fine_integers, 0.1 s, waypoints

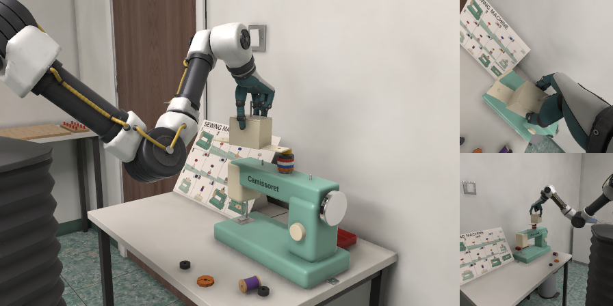R 534 -372 365, -1 1 -100, 99 -11 -1, 53, tips 15 14 124, 24 81 125, 6 82 125, -10 43 56, -22 41 51. Base. Camera -429 -879 559, 84 49 -24, 51 -86 1
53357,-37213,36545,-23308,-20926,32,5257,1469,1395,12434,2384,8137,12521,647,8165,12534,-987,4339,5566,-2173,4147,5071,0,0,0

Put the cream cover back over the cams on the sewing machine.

56741,-43156,38255,-25352,-18493,47,3837,1595,3590,12038,2276,6983,12410,622,7006,12311,-1000,4364,5553,-2096,4067,5141,11,-7,-3
